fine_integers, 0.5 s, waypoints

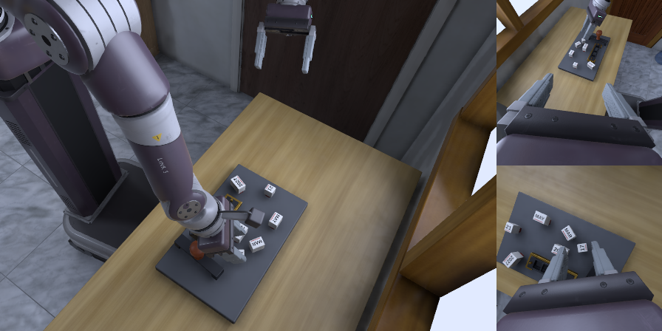R 537 -220 865, 38 18 -91, 41 -91 -1, 46. L 480 140 1027, 19 -77 -61, -98 -12 -16, 94. Base. Camera 623 -485 1546, -17 55 -82, 92 38 6
53660,-21992,86549,-29138,-6197,-6360,4567,48011,14041,102699,17807,-17031,10268,9400,0,0,0

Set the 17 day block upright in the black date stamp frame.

53838,-22095,86170,-29140,-6189,-6368,3067,47994,14040,102703,17801,-17030,10282,9400,2,3,-1
